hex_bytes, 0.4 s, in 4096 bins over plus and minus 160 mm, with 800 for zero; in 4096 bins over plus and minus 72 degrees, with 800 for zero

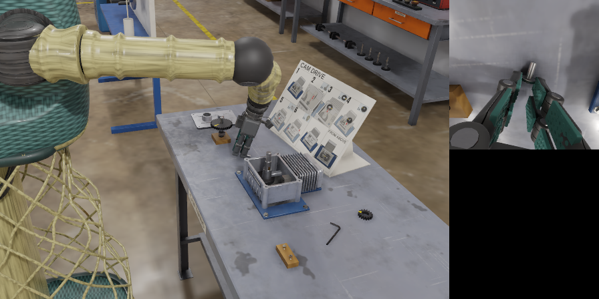R 79 865 1428, -26 97 1, -4 0 -100, 18. Base. Camera 1757, 1 52 86, 100 -3 0

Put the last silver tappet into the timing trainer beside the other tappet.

7C48556AB7FA80F7F3FF0800800800
